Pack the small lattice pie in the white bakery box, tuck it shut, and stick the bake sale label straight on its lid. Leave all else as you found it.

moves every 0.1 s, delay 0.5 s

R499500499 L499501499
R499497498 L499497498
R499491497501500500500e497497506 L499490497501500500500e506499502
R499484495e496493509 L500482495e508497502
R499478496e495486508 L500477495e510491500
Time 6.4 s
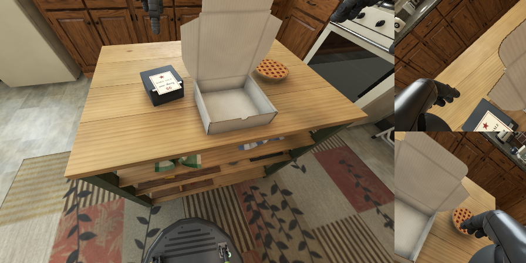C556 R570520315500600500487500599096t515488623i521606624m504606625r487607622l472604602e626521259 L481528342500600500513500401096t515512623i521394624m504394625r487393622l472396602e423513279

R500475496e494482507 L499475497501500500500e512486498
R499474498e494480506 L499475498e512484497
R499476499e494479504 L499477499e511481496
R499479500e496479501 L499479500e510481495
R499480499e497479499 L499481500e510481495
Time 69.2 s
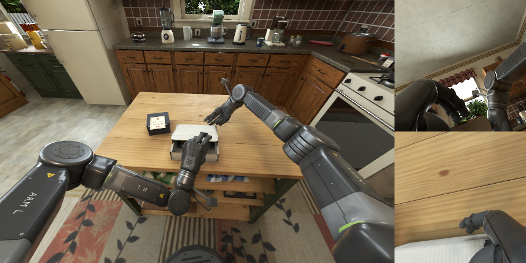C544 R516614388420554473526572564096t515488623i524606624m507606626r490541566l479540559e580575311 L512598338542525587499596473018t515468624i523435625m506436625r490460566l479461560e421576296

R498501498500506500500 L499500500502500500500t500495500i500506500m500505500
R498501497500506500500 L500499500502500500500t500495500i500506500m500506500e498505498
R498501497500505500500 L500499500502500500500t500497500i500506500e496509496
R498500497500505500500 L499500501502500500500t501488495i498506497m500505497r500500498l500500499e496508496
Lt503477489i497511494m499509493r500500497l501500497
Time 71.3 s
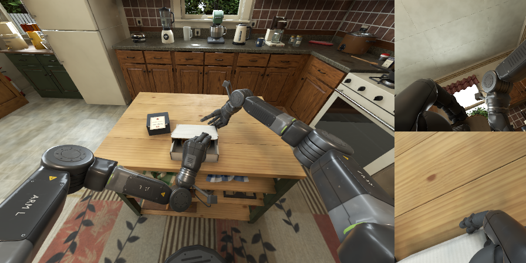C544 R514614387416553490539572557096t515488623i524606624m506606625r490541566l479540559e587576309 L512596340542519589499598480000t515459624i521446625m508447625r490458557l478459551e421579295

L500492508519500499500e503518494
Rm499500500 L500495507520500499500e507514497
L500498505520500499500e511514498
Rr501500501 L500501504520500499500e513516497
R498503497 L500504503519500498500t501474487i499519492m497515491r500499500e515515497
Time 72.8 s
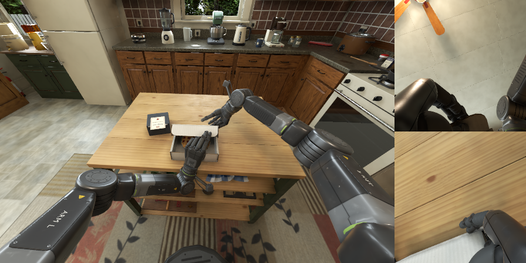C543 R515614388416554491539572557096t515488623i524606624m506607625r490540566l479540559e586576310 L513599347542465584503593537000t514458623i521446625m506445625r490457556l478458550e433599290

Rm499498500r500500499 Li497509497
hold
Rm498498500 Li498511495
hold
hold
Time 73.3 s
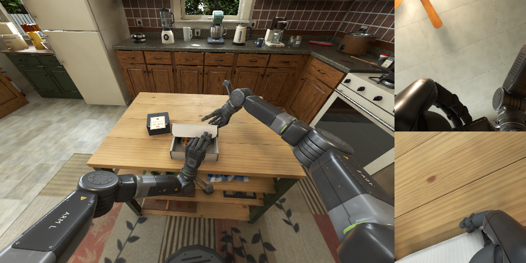C544 R515614388416554490539572557096t515488623i524606624m507607625r490540566l479540559e586576310 L513601348541468585502594535000t513459624i524447625m506444625r490457556l478458550e433599290

Lt505472486i497509496
Rr499500500
hold
Rm498498501
Lt506472486i497511495
Rm498497501
Rr501500500
hold
hold
Rm498497500l500499501
hold
hold
Rr500499501
hold
Rm498496500
hold
Lt507472486m499518491
Rm497497501
hold
Rr500501500
Rm498496501
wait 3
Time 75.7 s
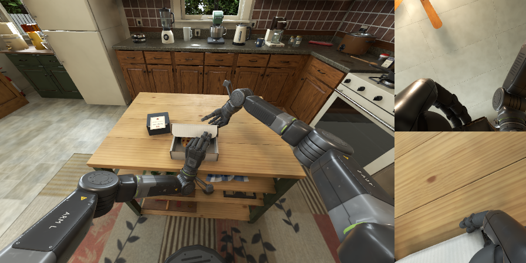C544 R515614388416554491540572558096t515488623i524606624m506607625r490540566l478539560e586576310 L513601348542468585502594535000t513459624i523447625m505444625r490457556l478458550e433599290

hold
Rm498495501
Lt509472486
hold
Rr500499500
Rm498495500 L499506504496500500500
L499508503494500500500t505485494i499506498m500509496
L499510502493500500500t500501500i500501500m500501500
L499511501492500501500i500499500m500500499
L499511499492500501500t500501500i500499500m500500499
R496502497499499500500 L499510497491500500500t500499500i499501499m500503499
R497502496499497499500m497496501r500501500 L499510497490500500500t500500499i499501499m500504499
R497502496500494498500 L499509497487500501500t501506500i499495499m499500499r500501501l500501501
R497502496501491496500 L499509498484500501500t502507499i500493499m500501497r500500503l501503503
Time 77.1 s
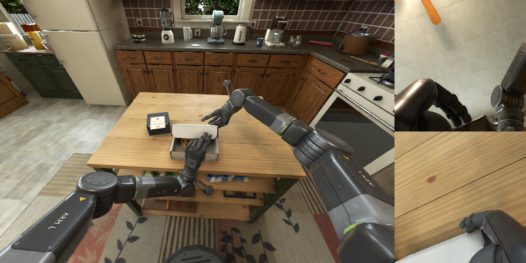C544 R515614388416554491539572557096t515488623i524606624m507606625r490540566l478539560e587576309 L513603348542474587501596528006t513462624i524444626m505438626r490457556l478458550e432600289

R497503496501488495500 L499509497481500501500t502506500r500500504l501502505
R497504495502487494500 L499509497480500501500i501497500m501506497r500501503
R498504494503487493500m498496502 L499509497480500501500t500502501i501498501m501505498r500503504l500500502e485493499
R498504494503487493500 L499508497479500501500r500502504l500500503
R499505494504488493500 L499508497479500502500t500502500i500498500m500503499r500501505
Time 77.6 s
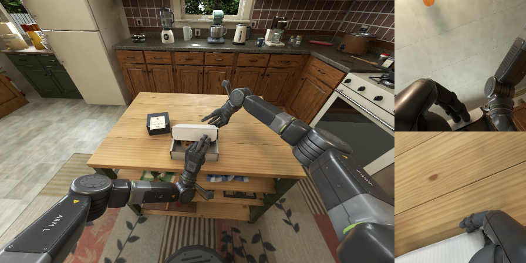C544 R515614387419557485537569562096t515488623i524606624m506606625r490540566l478539560e585575310 L513607346542489590501599511017t514467624i523440625m505431627r490458557l478460552e427601287

R498506494505489494500m498495501 L499508498480500501500r500500502l500500503
R498506493506490494500 L499510497481500501500t501502500i500498500m499501500r500500502
R498507492507493495500 L499512496482501501500m499500501l501500501e492494501
R498509492509496496500 L499514496483501501500m499498501l501500501e494493502
R498511492510498496500 L499515496483500501500t500501500m500497502e495494501
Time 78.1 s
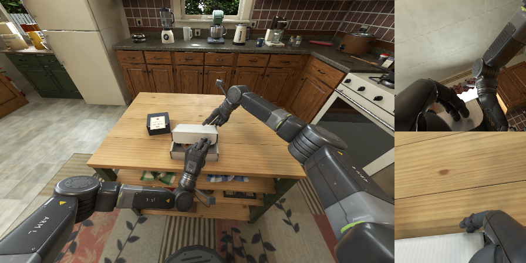C544 R515616385431567473530561574096t515488623i524606624m506607626r490540566l478539560e582573312 L513611344541521589499597477022t514471625i524436625m507433624r490460564l478461557e420599285

R497513492511500495500 L499514496483500501500m500496502e496495501
R496515492511502495500m499497500 L499512496484500501500m500495503e496494502
R495515492510503496500 L499509497488500501500m500493503
R494515492509504497500t497504501 L499505499491500500500m500491503
R494513493506503497500m499499500 L498502500495500500500m500489503
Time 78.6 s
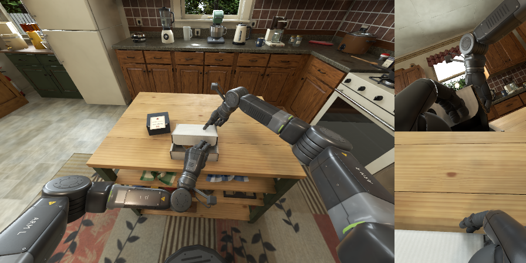C544 R515618383440577477526546585096t517487623i524606624m506606626r490540566l478539560e586574310 L513618342541547578498586449023t515473625i524434625m506436623r490460566l479461560e416598285

Rt496507502 Lm500487503
R496510496m500498500 Lm501485503
Rt495508502 Lm501484503
Rt495509503 Lm501483504
Rm499497501 Lm501482504
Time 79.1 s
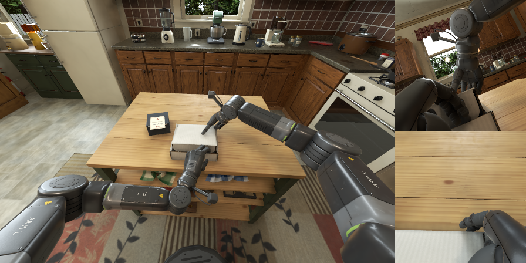C544 R514621382443582492532530590096t517484622i524606624m506606625r490540566l478539560e590576308 L512623340541562567497574433022t515473624i524434625m506439624r490460566l479461560e415597285

Rt494509502 L499498500m501482503
Rt493509502 L499496498m500482503
R498510496502500498500 L498494494m500483503
Rt491509502 L496491491
R499509498502499498500t492509502m499494502 L493487491m500491501e492490502
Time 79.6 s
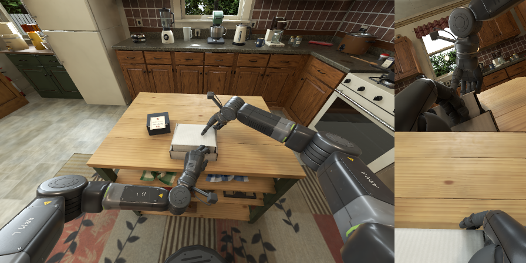C544 R514621382443582492532530590096t517486622i524606624m507608625r490540566l478539560e590576308 L512623340541562567497574433024t515473624i524434625m506436625r490460566l479461560e415597285

R499507498503497498500t495508502 L490483493m500502500
R500506499503496499500m499494502 L488481496m500512498
R500506499503496499500m499494501 L487481498m500514498
R500507499503497498500 L485482500
R500507499504497498500 L484484501e484483499
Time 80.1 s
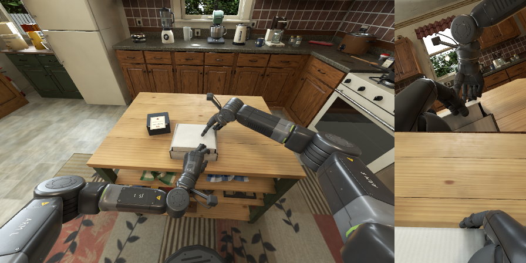C544 R514623382445583494532528591096t513488623i524606624m506607625r490540566l478539560e591577307 L511618336541562567497575433033t515473624i524434625m507418627r490460566l479461560e413595284

R500507499504498498500t496507501m501496500 L484486503
R500507499504499499500m501497500 L484488504m500501500
R500507498504499499500t497506501m501498500 L483489505
R500507498504499499500t497505501m501499500e503498499 L484490505
Rm501500500e502498500 L487492504
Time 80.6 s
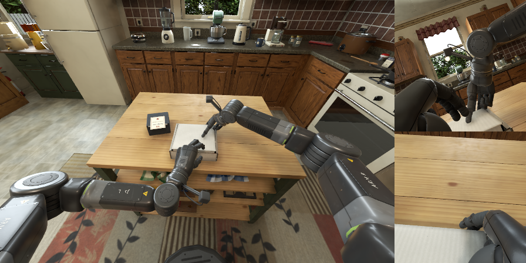C544 R514623382446584495527523593096t514489623i524606624m505605626r490540566l478539560e591577307 L504609336541562567497574433026t515474624i524434625m506432626r490460566l479461560e405589284

R500507499502500499500t497504501r500500501 L490495503
Rm500501500 L495498501
Rt497504501m500503500
hold
hold
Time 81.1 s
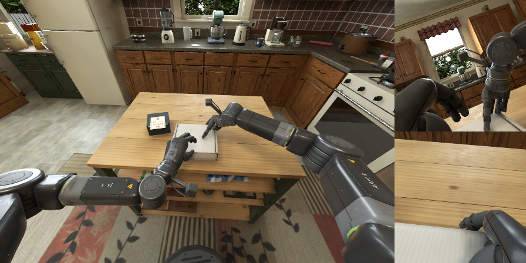C544 R514624383448585499526517595096t514490623i524606624m507603626r490540566l478539560e592577307 L496603338541562567497574433025t515473624i524434625m506433625r490460566l479461560e397583281

Rt498503500
hold
hold
Rt498503500 L501502500
hold
Rt498502500
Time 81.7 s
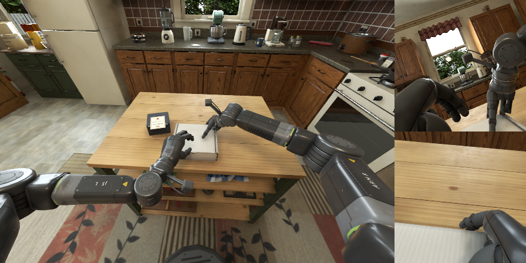C544 R514624383448586500526516595096t514489623i524606624m507606626r490540566l478539560e592577307 L495602339541562567497574433025t515473624i524434625m506433625r490460566l479461560e396582280

hold
Rt498503500r500501501
Rt498504500
hold
Rt499505501
Rt499504501
